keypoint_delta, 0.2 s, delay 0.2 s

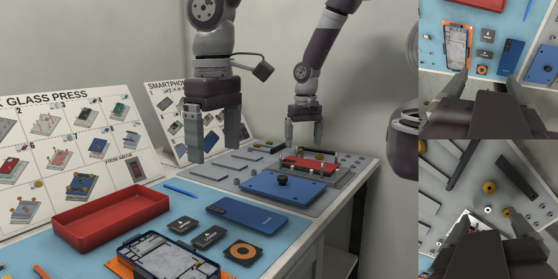R 296 266 943, -1 100 0, 99 1 16, 88. L 5 147 503, -1 100 1, 65 0 76, 88. Base. Camera 322, -1 25 97, 100 4 0

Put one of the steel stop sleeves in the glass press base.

R500514499501501500500500501 L500500500500500500500500500 B500500500
